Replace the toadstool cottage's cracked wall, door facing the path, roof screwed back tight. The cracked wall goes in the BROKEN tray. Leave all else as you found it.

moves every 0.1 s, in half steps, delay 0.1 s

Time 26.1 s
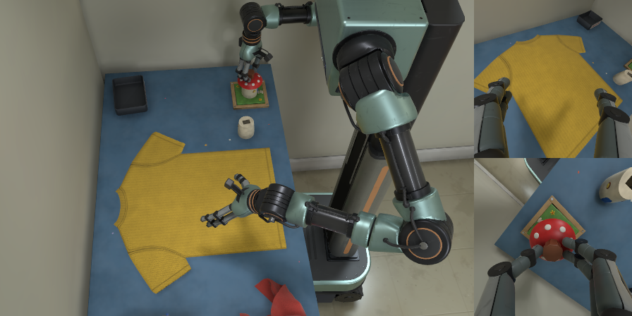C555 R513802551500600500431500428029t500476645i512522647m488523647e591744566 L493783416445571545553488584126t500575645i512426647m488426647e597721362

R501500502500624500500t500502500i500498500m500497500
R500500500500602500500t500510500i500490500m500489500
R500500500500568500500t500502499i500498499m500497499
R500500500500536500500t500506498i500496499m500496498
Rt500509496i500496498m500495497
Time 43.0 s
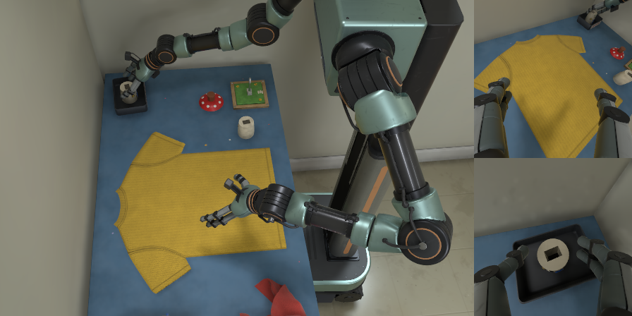C555 R408811545433574502504500600076t500453645i512546647m488546647e522742542 L493783416445571545553488584126t500575645i512426647m488426647e597721362

R573434476506462484500
R594444472505452482500
R609462470505448482500
R618482469502446484500
R622496468501444487500
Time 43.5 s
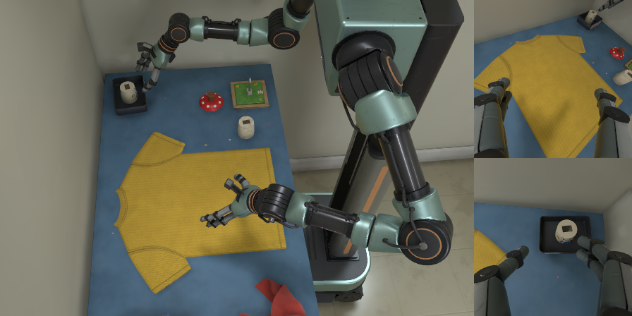C555 R427797539445582486471497596076t500453645i512546647m488546647e539750547 L493783416445571545553488584126t500575645i512426647m488426647e597721362

R623506470498444489500
R622508471497446492500
R622510471494446494500
R621510469491446497500
R622510468489446498500
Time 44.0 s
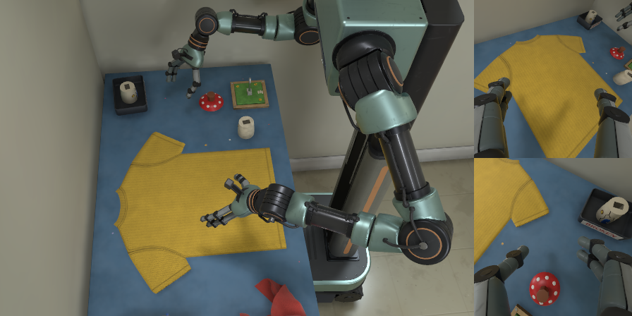C555 R459798531464586464430501572076t500453645i512546647m488546647e559752555 L493783416445571545553488584126t500575645i512426647m488426647e597721362

R621508469487448502500
R623510470484448505500
R622510471483448506500
R616510472482452509500
R608510472482456509500
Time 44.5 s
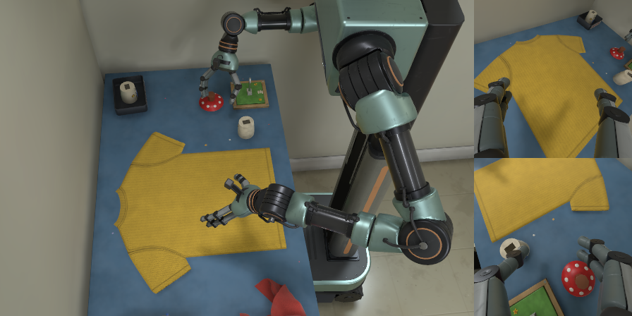C555 R490800522484580442405504532076t500453645i512546647m488546647e579748564 L493783416445571545553488584126t500575645i512426647m488426647e597721362

R586506478484466508500
R562504486487474506500
R533502493492486503500
hold
hold
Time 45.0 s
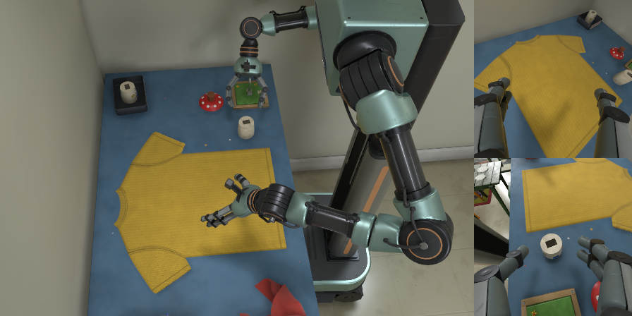C555 R510802517496572431400500505076t500453645i512546647m488546647e589744567 L494783416445571545553488584126t500575645i512426647m488426647e597721362

hold
hold
R501522490t500502500i500499500m500499500
R503548479500502500500t500503500
R502564470500504500500t500507500i500496500m500496500
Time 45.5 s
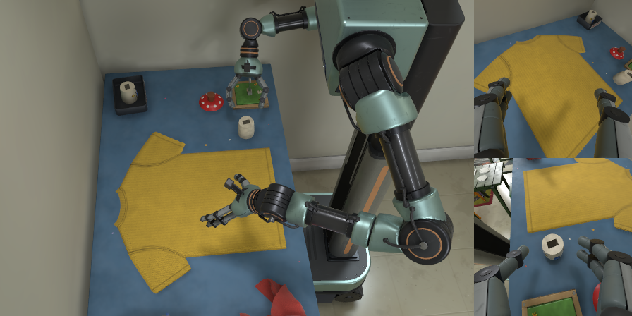C555 R510803516497572430400500505076t500453645i512546647m488546647e589745565 L493783417445571545553488584126t500575645i512426647m488426647e597721362

R502566470503504501500t500505500i500494500m500494500
R502558475503504501500t500505500i500495500m500495500
R502546482t500505500i500495500m500495500
R501524490i500495500m500495500
R501508497t500505500i500495500m500495500
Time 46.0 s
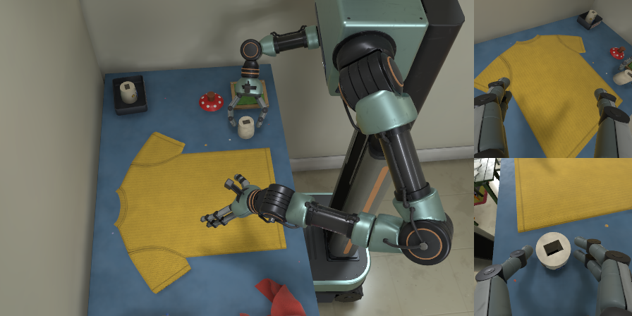C555 R510818510494572431400500508063t500461645i512540647m488540647e588749552 L493783416445571545553488584126t500575645i512426647m488426647e597721362

Rt500505500i500495500m500495500
Rt500505500i500495500m500495500
Rt500505500i500495500m500495500
Rt500501500i500495500m500499500
Ri500494500
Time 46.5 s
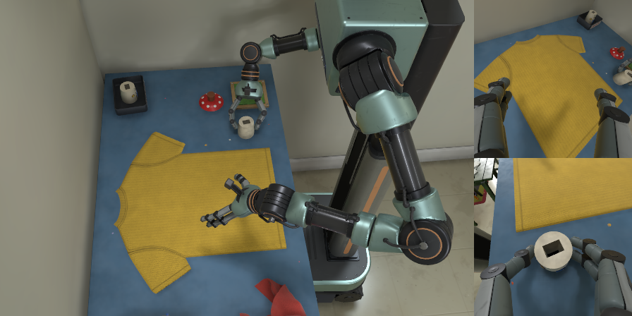C555 R510819509494572431400500508050t500467646i512533647m488535647e588749551 L493783416445571545553488584126t500575645i512426647m488426647e597721362

Rt500499500i500494500
Rt500504499i500498499m500497499
Rt500509498i500496498m500493498
Rt500513497i500493498m500491498
Ri500492498
Rm500491499
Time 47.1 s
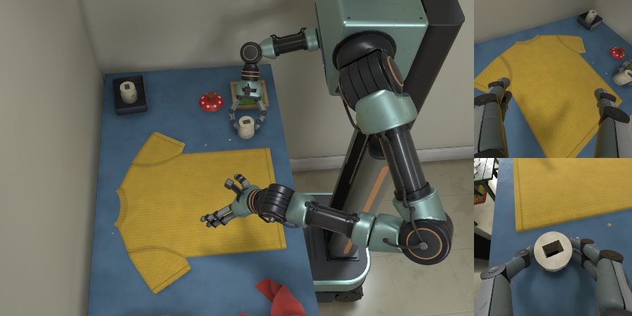C555 R510820509494572431400500508047t500468645i512530646m488533646e588749551 L493783416445571545553488584126t500575645i512426647m488426647e597721362

hold
R501494502
R501472504500510500500
R501446509500526500500
R506420517500552500500
R511410524500574500500
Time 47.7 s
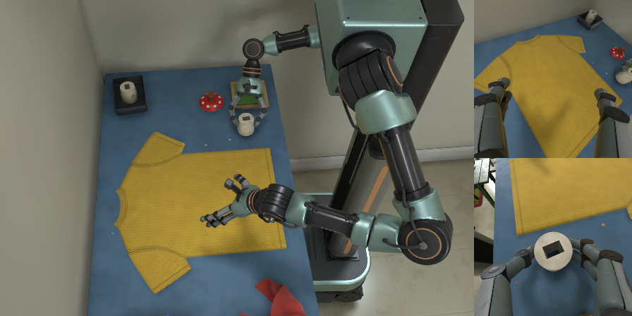C555 R510814510489573432401500516047t500468645i512530646m488533647e592747554 L493783416445571545553488584126t500575645i512426647m488426647e597721362

R513412535500586500500
R511426546499588503500
R508452564499588503500
R508474578501588502500
R507492584500582500500
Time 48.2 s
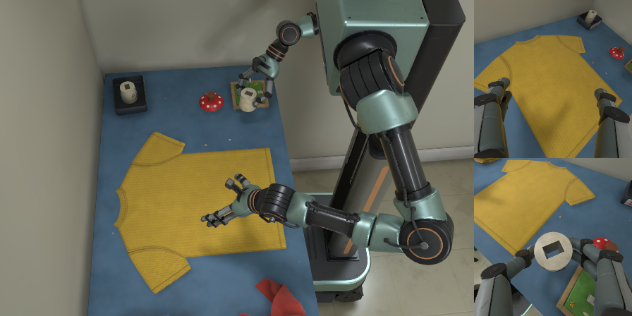C555 R512795521447573456436500577047t500468645i512530646m488533647e617730559 L494783416445571545553488584126t500575645i512426647m488426647e597721362

R507500584500578500500
R507506581500576500500
R507506581503576501500
R505504573503568501500
R504504557502550499500
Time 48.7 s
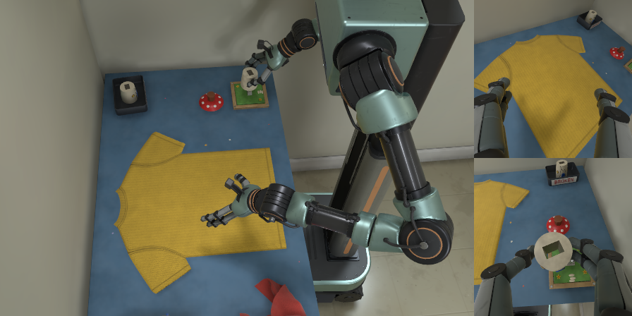C555 R513795543431573499499500600047t500468645i512530646m488533647e626722552 L494783417445571545553488584126t500575645i512426647m488426647e597721362

R502504537502532499500
R500504519502516499500
hold
R501500502
hold
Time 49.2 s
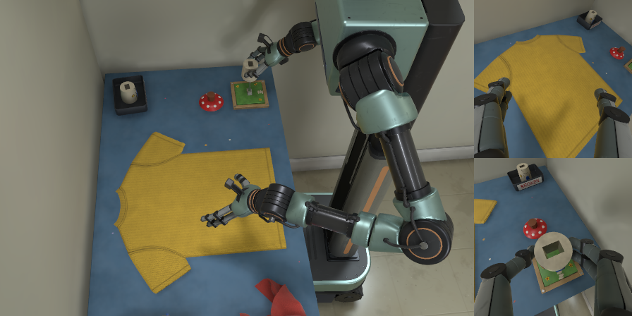C555 R513795551433573517524500597047t500468645i512530646m488533647e626724548 L494783417445571545553488584126t500575645i512426647m488426647e597721362

hold
hold
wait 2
R498502501
hold
hold
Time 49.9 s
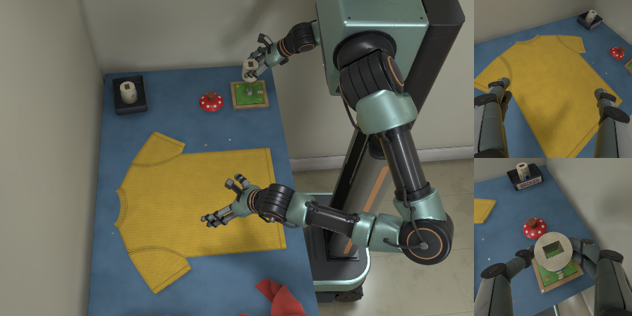C555 R513796551434573517524500597047t500468645i512530646m488533647e626724548 L494783416445571545553488584126t500575645i512426647m488426647e597721362

hold
R500520500
R500544500499500498500
R500560500
R500564500501500497500
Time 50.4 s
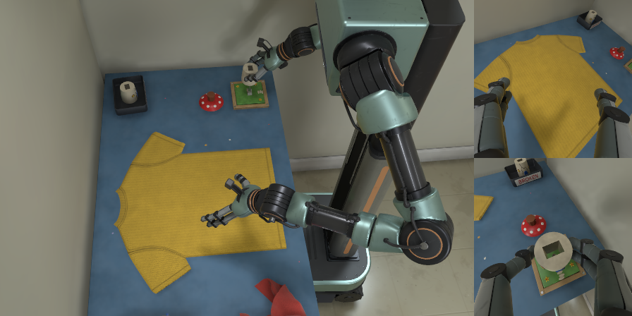C555 R513801551434573517524500597047t500468645i512530646m488533647e624726547 L494783416445571545553488584126t500575645i512426647m488426647e597721362

R501556502501500497500
R500540500
R501522502499500498500
hold
hold
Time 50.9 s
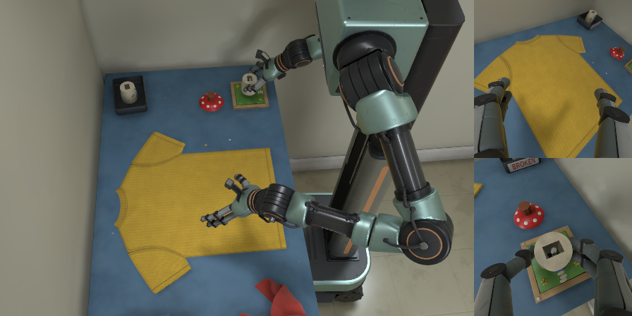C555 R513812551435574517524499597047t500468645i512530646m488533647e620730545 L494783416445571545553488584126t500575645i512426647m488426647e597721362

hold
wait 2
R500504500
R500508500
R500510500
R500510500
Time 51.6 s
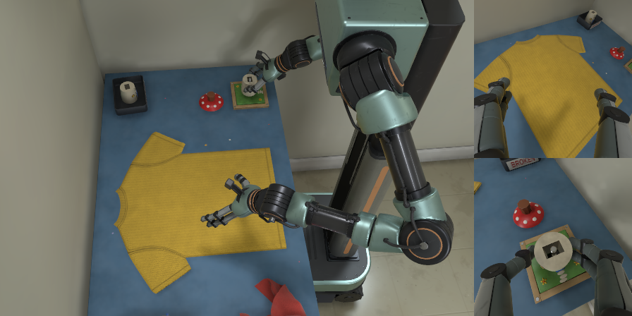C555 R513813551435574517524499597047t500468645i512530646m488533647e620731545 L494783416445571545553488584126t500575645i512426647m488426647e597721362

R500510500
R500510500
R501512502
R498510501
R500506500
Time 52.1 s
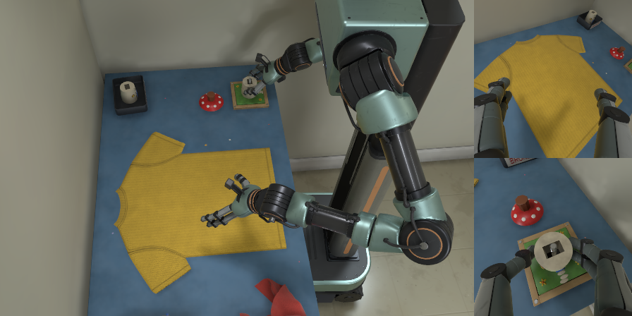C555 R513816551435574517524499597047t500468645i512530646m488533647e619732544 L494783416445571545553488584126t500575645i512426647m488426647e597721362

hold
hold
R498500501500500500500
hold
hold
hold
R500500500
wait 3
Ri500493499
R499504503t500505499i500497499m500496499
R499506503499500498500t500499500i500501500m500501500
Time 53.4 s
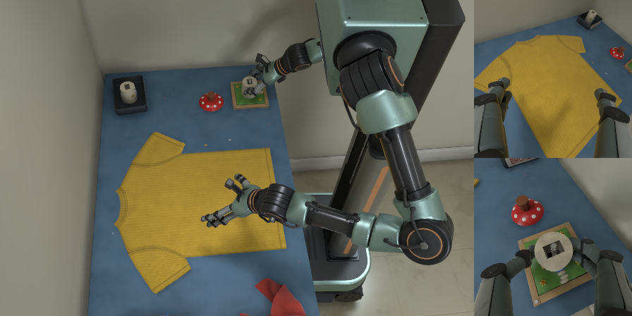C555 R513816551435574517524499597047t500468645i512530646m488534647e619732544 L494783416445571545553488584126t500575645i512426647m488426647e597721362

Rt500498500i500502500m500502500
R501502502t500497500i500503500m500503500
R509478499t500496500i500504500m500504500
R519452497503498498500t500491500i500509500m500508500
R529428493514480488500t500491500i500509500m500506500
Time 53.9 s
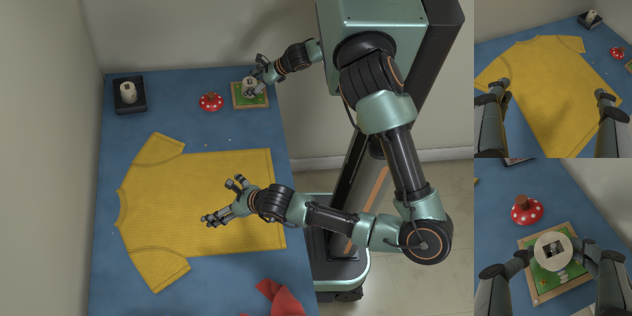C555 R514815551435575517524500597053t500465645i512533646m488537647e620731544 L493783416445571545553488584126t500575645i512426647m488426647e597721362

R528418491527462480500t500505500i500495500m500495500
R509434492535448473500t500512500i500488500m500488500
R484456494539440468500i500488500m500488500
R451476494540430467500t500505500i500495500m500490500
R428488492541422464500t500504500i500496500m500495500
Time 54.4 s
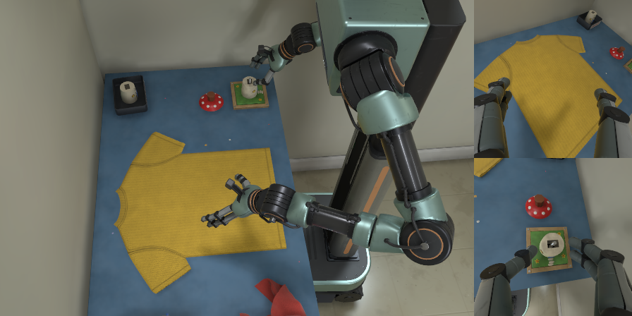C555 R518799549444582515489475596045t500469645i512530646m488532647e624726546 L494783416445571545553488584126t500575645i512426647m488426647e597721362

R415494491540414462500t500501500i500499500m500499500
R411494489537410462500t500505499i500496499m500497499
R411494489533408462500t500501500i500499500m500498500
R414496489528408463500t500505499i500496499m500495499
R420502490523406466500t500500501i500499500m500499500
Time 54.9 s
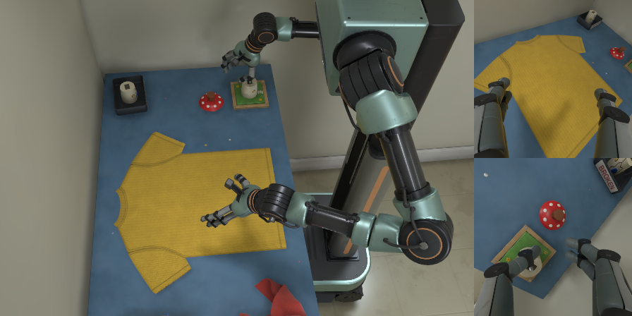C555 R497797546464593510420464548036t500473645i512526646m488527646e598746545 L494783416445571544553488584126t500575645i512426647m488426647e597721362

R424508490519402466500t500505499i500496499m500496499
R443524494514402467500t500498501i500501501m500501501
R457540497511402469500
R477554501506406472500
R491558501502418477500m500501500
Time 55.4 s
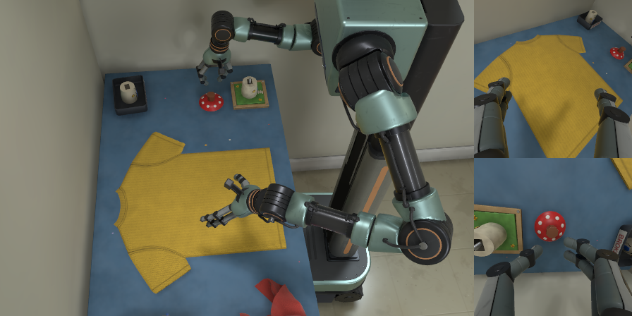C555 R481802543487599504407489465034t500474645i512525646m488525647e567754544 L493783416445571544553488584126t500575645i512426647m488426647e597721362

R498548501499438484500
R500534500498458489500
R503516501498478494500
hold
hold
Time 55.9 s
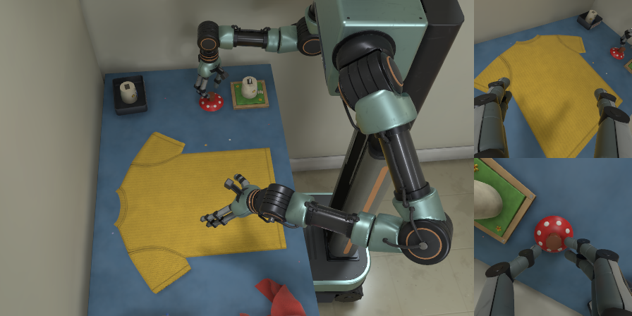C555 R479813543500600501433500425036t500473646i512525647m488526647e559754544 L493783416445571545553488584126t500575645i512426647m488426647e597721362

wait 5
R503498501
hold
hold
hold
R503516501t500501500m500499500
R504534499498500501500t500504500i500497500m500496500
R503540498t500503499i500497499m500497499
